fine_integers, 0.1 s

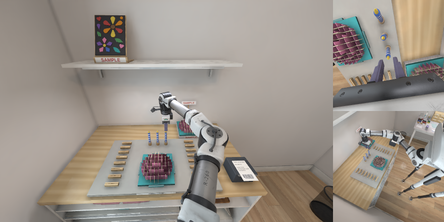R 876 -22 174, 0 0 -100, 100 0 0, 26. Base. Camera 261 -3 653, 87 -3 -49, -4 -100 0
87626,-2203,17442,22188,22157,-11,2637,0,0,0

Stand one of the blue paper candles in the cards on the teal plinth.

87621,-2150,15497,22174,22170,-10,2637,12,14,1
